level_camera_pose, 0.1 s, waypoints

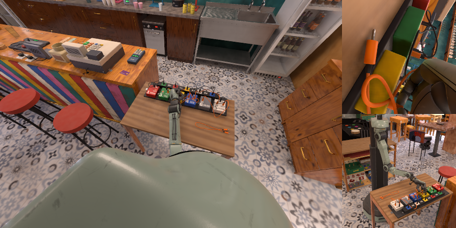R 90 704 676, 69 33 65, -69 -1 73, 0, tips 19 43 128, 25 67 131, 8 54 76, -13 51 68. Base. Head 38 57. Camera 773, 0 83 55, 100 0 0
R522676419569533565431499573000t500500500i500500500m500500500r500500500 B500500500 E500500

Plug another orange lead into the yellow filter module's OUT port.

R523677419569534565432500573000t503496500i499506498m500500507r500500508 E499500
